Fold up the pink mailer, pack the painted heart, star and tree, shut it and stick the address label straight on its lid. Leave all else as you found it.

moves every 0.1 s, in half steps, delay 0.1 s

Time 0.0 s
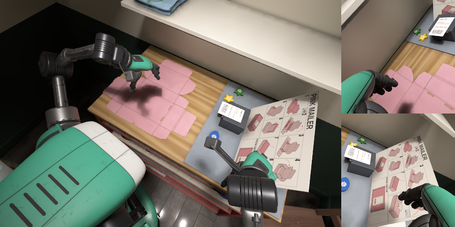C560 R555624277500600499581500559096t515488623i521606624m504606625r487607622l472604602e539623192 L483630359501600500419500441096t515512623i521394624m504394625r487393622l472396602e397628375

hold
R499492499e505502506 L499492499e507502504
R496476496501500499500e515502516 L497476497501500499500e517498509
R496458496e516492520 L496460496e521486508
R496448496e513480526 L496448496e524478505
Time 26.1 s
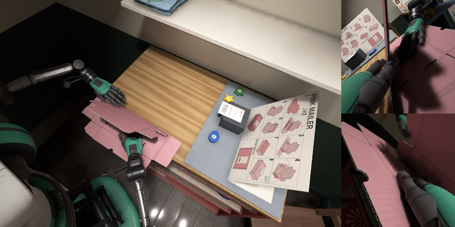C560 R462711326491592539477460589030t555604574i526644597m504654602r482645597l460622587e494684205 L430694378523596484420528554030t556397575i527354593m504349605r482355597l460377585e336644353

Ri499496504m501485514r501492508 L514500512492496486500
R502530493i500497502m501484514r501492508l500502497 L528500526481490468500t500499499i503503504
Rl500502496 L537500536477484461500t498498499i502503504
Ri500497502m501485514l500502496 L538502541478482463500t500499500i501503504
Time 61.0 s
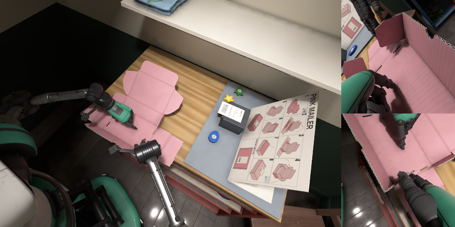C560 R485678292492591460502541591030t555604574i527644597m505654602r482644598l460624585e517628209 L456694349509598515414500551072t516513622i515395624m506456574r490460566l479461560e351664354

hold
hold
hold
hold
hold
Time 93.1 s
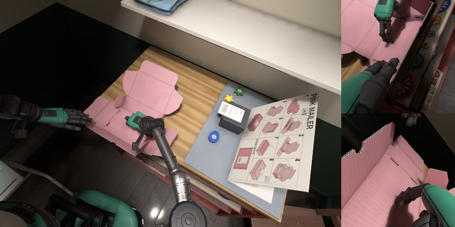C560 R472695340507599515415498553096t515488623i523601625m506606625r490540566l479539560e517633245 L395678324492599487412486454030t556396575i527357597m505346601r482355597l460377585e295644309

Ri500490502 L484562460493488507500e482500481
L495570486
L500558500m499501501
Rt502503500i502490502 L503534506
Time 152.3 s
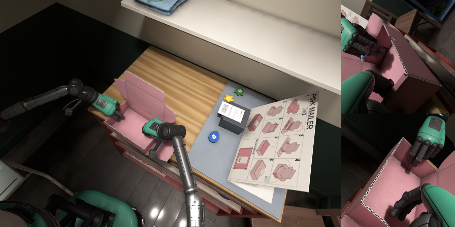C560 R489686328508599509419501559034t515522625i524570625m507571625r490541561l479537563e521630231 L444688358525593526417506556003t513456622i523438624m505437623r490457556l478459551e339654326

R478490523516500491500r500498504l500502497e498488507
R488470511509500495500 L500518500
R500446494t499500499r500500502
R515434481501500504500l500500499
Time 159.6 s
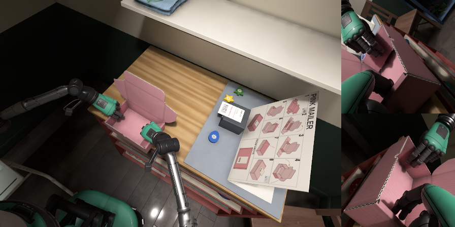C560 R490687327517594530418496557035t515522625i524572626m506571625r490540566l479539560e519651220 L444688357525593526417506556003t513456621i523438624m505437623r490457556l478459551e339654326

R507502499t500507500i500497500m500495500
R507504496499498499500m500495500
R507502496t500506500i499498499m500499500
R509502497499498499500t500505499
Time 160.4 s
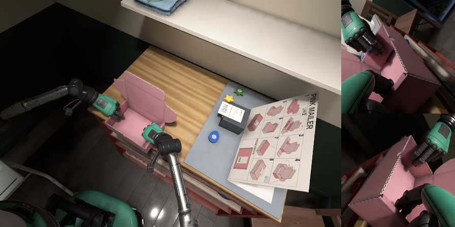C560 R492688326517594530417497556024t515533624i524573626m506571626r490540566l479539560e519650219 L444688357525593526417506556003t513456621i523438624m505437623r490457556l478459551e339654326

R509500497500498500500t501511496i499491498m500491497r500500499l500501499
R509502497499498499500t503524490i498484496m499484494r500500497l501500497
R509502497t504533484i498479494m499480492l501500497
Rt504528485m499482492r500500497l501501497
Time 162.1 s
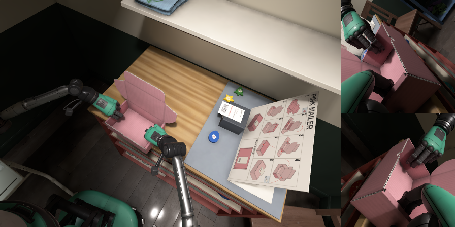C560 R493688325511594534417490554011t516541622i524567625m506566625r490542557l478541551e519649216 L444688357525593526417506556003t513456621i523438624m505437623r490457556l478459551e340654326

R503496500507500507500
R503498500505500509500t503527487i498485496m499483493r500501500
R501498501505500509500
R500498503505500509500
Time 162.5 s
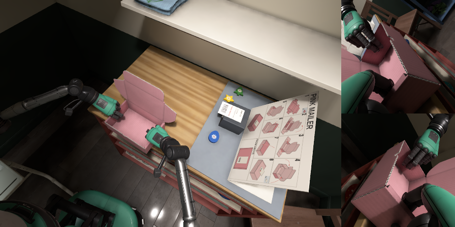C560 R493687325506593537417483554004t515544621i523562624m505563624r490543556l478542551e520648214 L444688357525593526417506556003t513456621i523438624m505437623r490457556l478459551e339654326

hold
R500500503
hold
hold
R498508504499502496500
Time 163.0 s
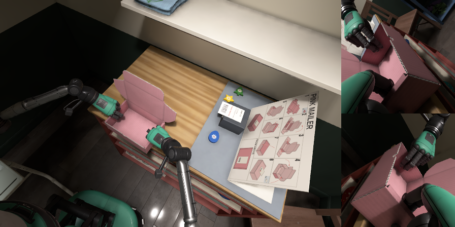C560 R493687325504592539418481553003t515544621i523562624m505563625r490543556l478542551e519648213 L444688357525593526417506556003t513456621i523438624m505437623r490457556l478459551e339654326

R498516504495502491500
R497518506493500490500
R497522506493500490500
R497530506490500490500
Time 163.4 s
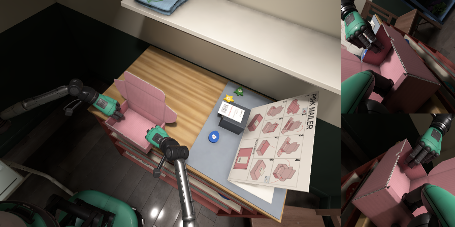C560 R493689325510593536417488554003t514544621i523561624m505562624r490543556l478542551e519649215 L444688357525593526417506556003t513456621i523438624m505437623r490457556l478459551e340653326

R497534506490500490500t505525486i498488495
R498534504
hold
hold
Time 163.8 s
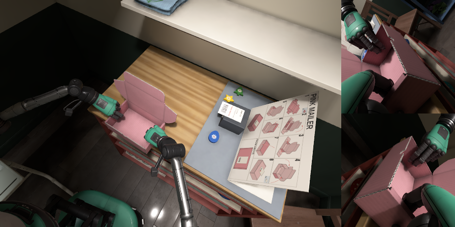C560 R493689325514593534417493555003t513543621i522561624m505562623r490543556l478542551e519649216 L444688357525593527417506556003t513456621i523438624m505437623r490457556l478459551e340654326

hold
R498508504 L506502497498500504500
R497488506 L513488496498498504500
R502486520496496498500 L514486506499496501500
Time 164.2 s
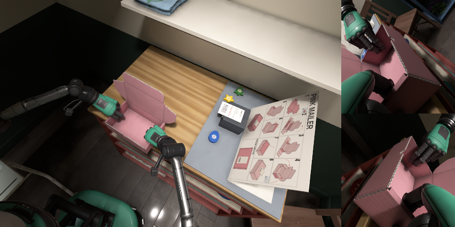C560 R493689325515594532416494555004t514543621i522561624m505561624r490543556l478542551e519649217 L445687357523594526417505555004t514456622i523438624m505438623r490457556l478459551e340653326

R507490534500494500500 L512488516500494500500
R510496546500492500500 L513496526500492500500
R514498556500490500500t504528485m501488494 L515498533500490500500
R516500564500488500500 L516500540500490500500
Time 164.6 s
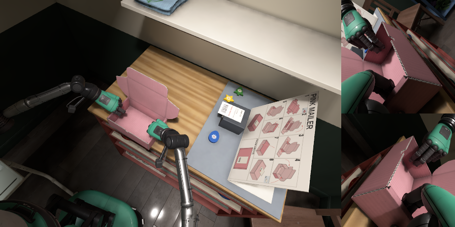C560 R497687334513594532414495550004t515542622i522560623m505560624r490543556l478542551e517654227 L447686363521594527414505550004t514457622i523439624m505438623r490457556l478459551e344652327

R518500568501488501500 L517500544500488500500
R518500571501488501500 L517500544501488499500
R516498570500488500500 L516498543501488499500
R514498564500488500500 L516498540500490500500
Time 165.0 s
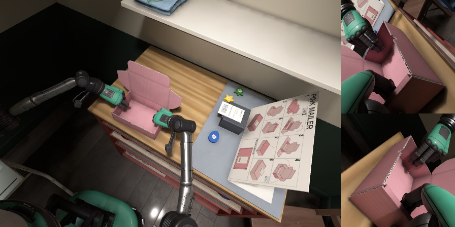C560 R502687348510594533410495542004t515542622i522560623m507560623r490543556l478542551e512657244 L449686373519594529410505542004t514457622i523439624m505438623r490457556l478459551e351650327

R512500560500490500500 L516498537500490500500
R510502554500492500500 L515502533501490499500
R506504544501492499500t503529484i500490497 L513504526501492499500
R501504527 L510502513
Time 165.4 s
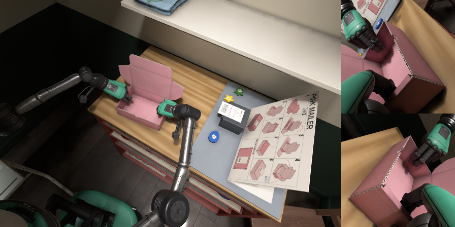C560 R506688359508594533407495537004t515542622i522560623m507560623r490543556l478542551e506654258 L452686380517594530407505536004t514457622i523439624m505438623r490457556l478459551e357648327

L506500503t504471483i499511496
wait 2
Rt501516493i499495498m499494497 Lt502484493i499506498m500506497
Rt500501500i499500500m500499500 Lt500499500i499500500m500501500
Rt500499500i500501500m500501500 Lt500501500i500499500m500499500
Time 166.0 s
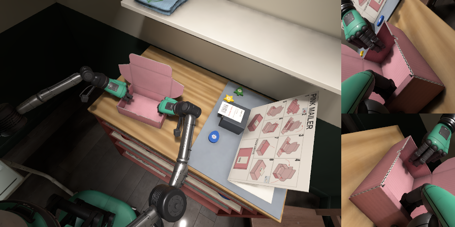C560 R506688360508594534407495536005t515540622i523560624m507560623r490543556l478542551e505653259 L452686381517594531407505536005t514459623i523439624m505438623r490457556l478459551e357648327

Rt500499500i500502500m500502500 Lt500501500i500498500m500498500
Rt500500499i501503500m500503500 Lt500500499i500497500m500497500
Rt500499499i500503500m500503500 Lt500500499i500497500m500497500
Rt500488500i501510501m500509501r500499502l500498503 Lt501513500i500490501m500490501r500501504l500500502
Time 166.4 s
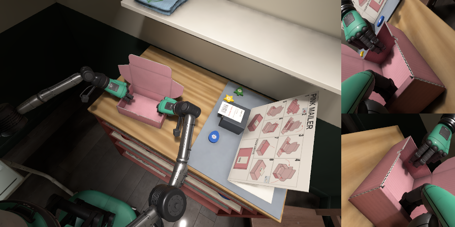C560 R505688360508594534407495536012t515537623i523563624m507563624r490543556l478542551e505653259 L452686381517594530407505536012t513462623i523436624m505435624r490457556l478459551e358648327

Rt500482501i500510501m500510501r500498506 Lt502519500i501489501m501490501l500501503
Rt500483501m500507501r500499505l501498506 Lt502518501i501492501m501493501r500502507l501502506
Rt500492502i500502501r500499503l500500504 Lt501508501i500498501m501499501l500501503
Rt500499501r500500502l501500503 Lt500501501i500502501r500499503
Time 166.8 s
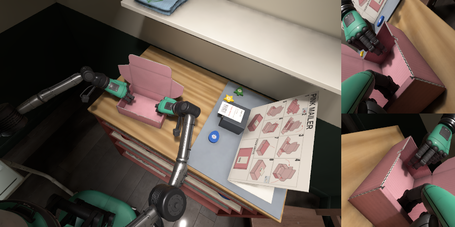C560 R505688360508594534407495536038t515519624i524573625m507572625r490541561l478540556e505653259 L452687381517594530407505536039t515480624i524426625m506426625r490459563l478460556e358648327

Rr500500502l500500502 Li500502500r500500502l500500502
R500482500497500503500r500500502 L500482500497500500500i500501500r500500502
R500454500494498505500r500500502l500500502e501470516 L500454500492500500500r500501502
R500430497493502510500r500500502 L497432500487496498500l500500502e507462507
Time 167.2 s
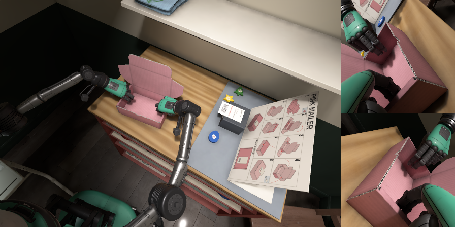C560 R505684361506595532407494535037t515521624i524572626m507572625r490541564l478540558e505651261 L452682381517595528407506536037t515479624i524428625m506427625r490459565l478460558e359646327

R502422493491510514500 L493424498483490497500r500501501
R505428485490522518500r500499501l501499501 L486430494480478494500l501500501
R506442478489534521500r500499501 L481444485478464491500
R508454471488542522500 L475454482478456491500l501501501
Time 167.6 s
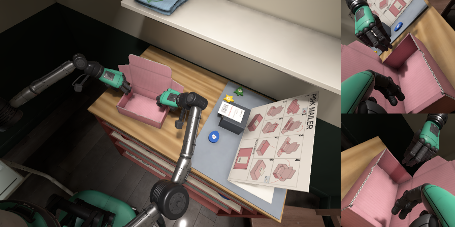C560 R506669357498597525415486550037t515521624i524572626m507572625r490540565l479539560e508646259 L450668379518597517403514519037t515479624i524428625m506427625r490460566l479460559e354641329

R508460468489546524500 L472460482479454489500
R506472475492536518500 L481472485483464491500
R502486487 L490488493
R500496497500504503500 L499498499496496498500
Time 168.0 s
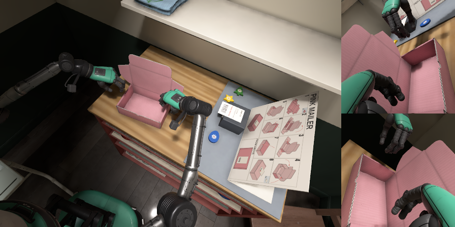C560 R506663352492597521432479570037t515521624i524572626m507572625r490540566l479539560e512648251 L446662376520597511402521493037t515479624i524428625m506427625r490460566l479461560e344642329

hold
L500500500500500500500
R500500500
hold
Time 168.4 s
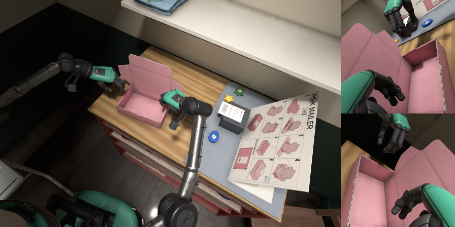C560 R507663352492597521432479570037t515521624i524572626m507572625r490540566l479539560e512648251 L446662376520597510402521493037t515479624i524428625m506427625r490460566l479461560e344642329

L500500500
hold
L499500499
hold
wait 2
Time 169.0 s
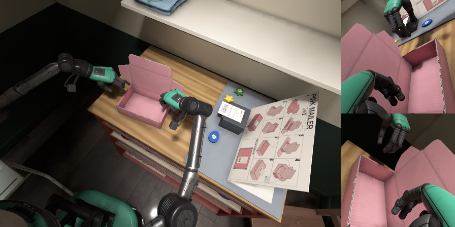C560 R507663353492597521432479570037t515521624i524572626m507572625r490540566l479539560e512648251 L446662376520597510402521493037t515479624i524428625m506427625r490460566l479461560e344642329

R514496459500526503500t500498500i500503500m500503501 L449492513502486490500e438504495
R528492419500552506500t500492500i500509500m500509501 L399484527503470480500e380514484
R530486398500562506500t500487500i500513500m500513500e546480342 L372480530502464476500e364518469
R526486399501562507500 L373480526502464476500e375514458
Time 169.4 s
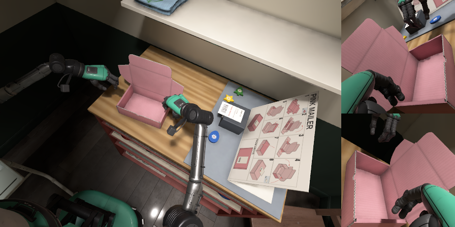C560 R511663342495597523451477584046t515516624i524578626m507578626r490540566l479539560e519647229 L433660380527595515407530480037t515479624i524428625m506427625r490460566l479461560e325644326

R528490402501562507500 L376482529502464476500e384504450
R528492405501560507500 L379484532502464476500
R528492405498560507500 L379484532502466476500
R524490412498556507500 L386484528502468479500
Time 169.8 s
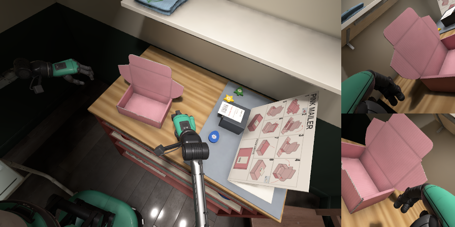C560 R517661321501597525495475597063t515508624i524585626m507586625r490540566l479539560e519627199 L406656387539589526422546458037t515479624i524428625m506427625r490460566l479461560e301644314

R514492445500536506500 L429488518502480487500
R506498480 L476496506
hold
R506502503 L507502502499500501500
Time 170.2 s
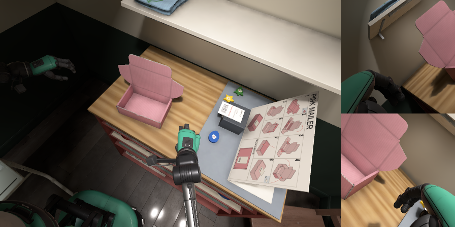C560 R520660311504597525516475595063t515508624i524585626m507586625r490540566l479539560e516617191 L394654390542585532432553450037t515479624i524428625m506427625r490460566l479461560e295643309

hold
L499498499
hold
L500500500
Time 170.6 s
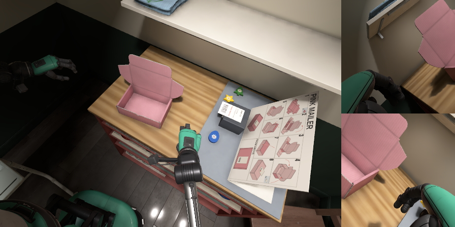C560 R520660311504597525516475596063t515508624i524585626m507586625r490540566l479539560e516617192 L394654390542585531432552449037t515479624i524428625m506427625r490460566l479461560e295643309

R501500499
hold
R501498499
hold
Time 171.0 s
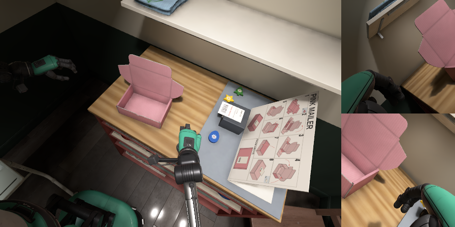C560 R520660311504597524516475596063t515508624i524585626m507586625r490540566l479539560e516617191 L394654390542585531432552449037t515479624i524428625m506427625r490460566l479461560e295643309

hold
hold
B502499500
B506498500
B511496500
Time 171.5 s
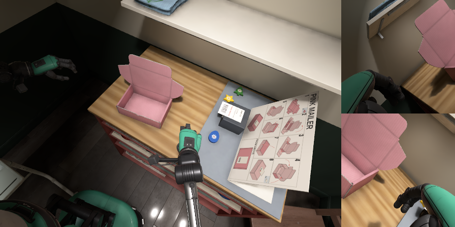C560 R521659312504597525516475596063t515508624i524585626m507586625r490540566l479539560e516617192 L395654390542585531432552449037t515479624i524428625m506427625r490460566l479461560e296643310

B518493499
B524491499
B529489499
B533488499
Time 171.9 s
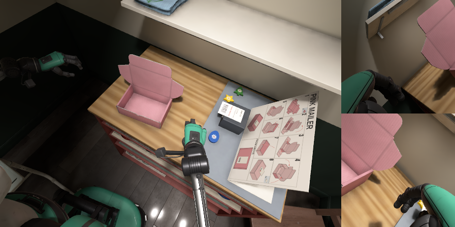C560 R528659319504597525516475596063t515508624i524585626m507586625r490540566l479539560e523617200 L402654398542585531431552449037t515479624i524428625m506427625r490460566l479461560e303643318

B536486498
B538485498
B540485498
B541485498
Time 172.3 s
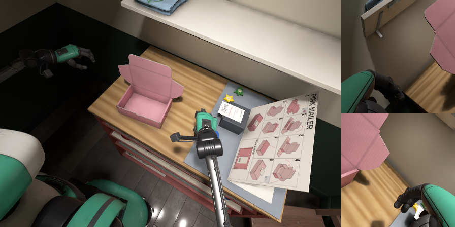C560 R540659332504597525517475595063t515508624i524585626m507586625r490540566l479539560e534617212 L414654411542585531431552450037t515479624i524428625m506427625r490460566l479461560e315643331

B540485498
B538485499
B536486499
B533488499
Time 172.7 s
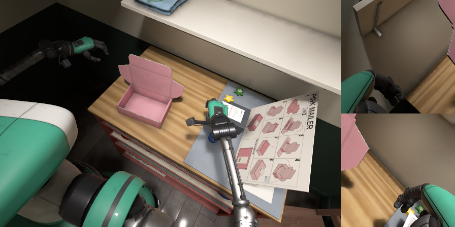C560 R552660345504597524517475595063t515508624i524585626m507586625r490540566l479539560e546617225 L427654425542585531431552450037t515479624i524428625m506427625r490460566l479461560e327643345

B528490499
B523491499
B518493499
B512496499
